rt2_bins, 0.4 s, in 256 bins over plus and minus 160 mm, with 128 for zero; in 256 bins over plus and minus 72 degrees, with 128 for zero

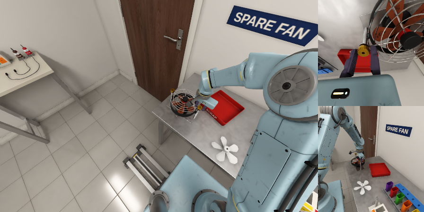R 408 315 133, 0 1 -100, 0 100 1, 32. Camera -7 232 660, 42 38 -83, 67 -74 0

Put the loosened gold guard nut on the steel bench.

0 137 124 128 127 128 43 141
